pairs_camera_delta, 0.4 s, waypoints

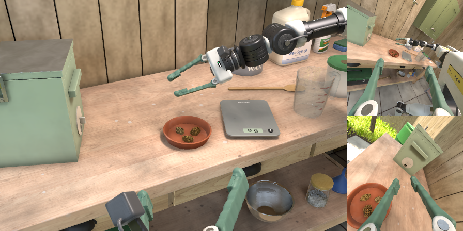R 6 -90 1055, -91 40 7, -39 -91 10, 34. L 24 106 488, 15 -35 92, 93 -27 -25, 124. Camera 666, 0 -84 -54

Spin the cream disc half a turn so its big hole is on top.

R: position x=-140 y=+58 z=+15 rotation rx=+16.0 ry=-7.3 rz=+6.5 | L: position x=+0 y=+0 z=+0 rotation rx=+0.1 ry=+0.1 rz=+0.0
